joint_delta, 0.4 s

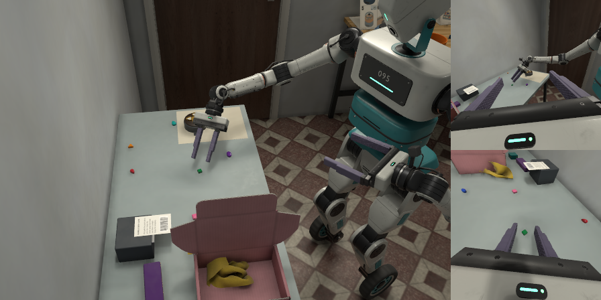R joints 40 38 -27 65 -99 55 -48, 672 -289 61, 58 51 -64, 66 -75 0, 47. L joints 11 31 12 123 -74 77 -37, 409 129 318, 27 -96 -12, -96 -27 6, 128. Torso joints 378. Base. Camera 1121 713 1085, -36 -65 -67, -88 48 0

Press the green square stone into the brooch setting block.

R504481495468501488477484
